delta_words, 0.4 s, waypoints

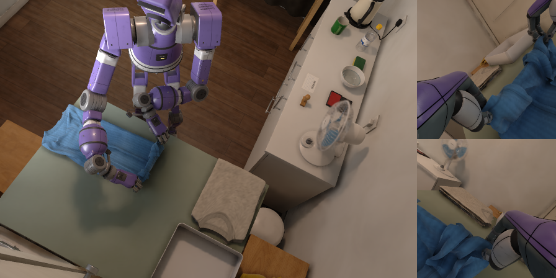R -81 1521 415, 32 94 -11, 90 -34 -29, 0, tips 15 48 120, 18 60 125, 4 57 124, -12 54 122. L 15 1529 641, 22 94 -26, -61 34 72, 1, tips 15 -44 122, 17 -60 125, 3 -59 125, -13 -54 121. Base. Camera 2426, 15 91 40, 99 -16 0

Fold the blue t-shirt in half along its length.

R right 0 tipaway 0t504520489i501480492m500494497r500500500 L right 0 close 1t504474486i503522491m501510495r500500500 B460444501
